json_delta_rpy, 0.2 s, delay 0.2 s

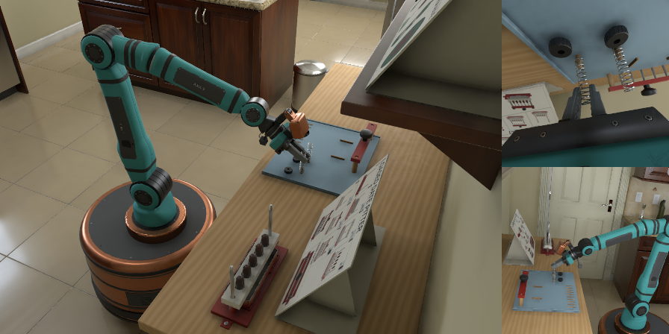R 629 238 79, 76 26 -59, -32 95 0, 16. Base. Camera 1278 -783 948, -52 60 -61, 75 66 1

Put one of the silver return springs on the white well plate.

{"arm": {"position": {"x": 8.7, "y": -29.1, "z": 22.3}, "rotation": {"roll": -0.1, "pitch": 0.1, "yaw": -1.0}, "grip": 0.10}}
